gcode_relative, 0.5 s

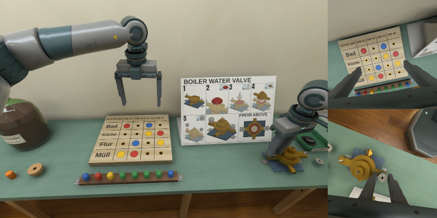R 511 -404 73, 0 0 -100, -30 95 0, 33. L 625 114 208, 0 0 -100, 0 -100 0, 128. Base. Camera 141 2 563, 78 4 -62, 4 -100 0

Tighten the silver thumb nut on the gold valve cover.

T1 G91 G1 X0.0 Y0.5 Z0.0 A-0.4 B-0.2 C-47.1 S17.8
